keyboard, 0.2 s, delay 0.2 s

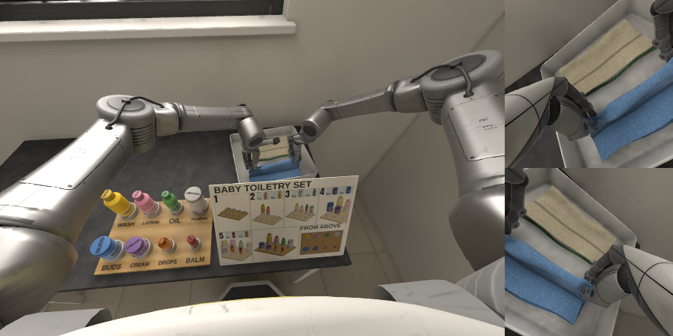R 189 635 535, 6 95 -32, -20 32 92, 2, tips 18 44 133, 25 63 136, 7 63 136, -11 56 131. L 6 636 495, 7 94 -32, 20 -33 -92, 4, tips 17 -43 133, 24 -63 135, 6 -64 136, -11 -58 131. Base. Head -4 52. Camera 692, 0 79 61, 100 0 0

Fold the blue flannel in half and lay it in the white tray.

R> a2 f5 w7 i1 x2 L> a2 f6 w8 i1 x4 ring 0 1 0
